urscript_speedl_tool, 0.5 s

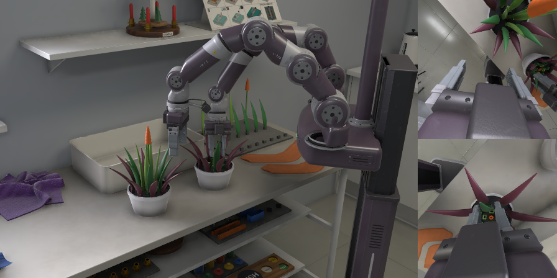R 49 763 1684, 2 98 -21, -99 -1 -14, 33. L -84 638 1458, 0 100 0, 20 0 98, 94. Base. Camera 922, 1 39 92, 100 -2 0

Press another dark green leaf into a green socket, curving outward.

speedl(in_tool([-0.050, -0.053, -0.093, -0.09, -0.01, 0.42]), a=5) # right
rq_move(165) # right
speedl(in_tool([0.001, 0.000, 0.000, 0.00, 0.00, 0.00]), a=5) # left
rq_move(0) # left
set_base([0.000, 0.000, 0.000])
